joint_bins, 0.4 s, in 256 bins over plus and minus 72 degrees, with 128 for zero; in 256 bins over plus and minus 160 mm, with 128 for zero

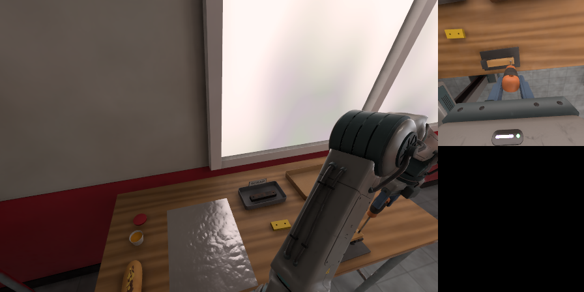R joints 53 32 -28 87 16 66 100, 232 -516 254, 0 2 -100, -6 -100 -2, 32. Torso joints 600. Base. Camera 8 126 769, 78 -24 -57, -29 -96 0

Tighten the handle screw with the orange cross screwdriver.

116 131 111 129 138 130 192 0 128 128 128 128
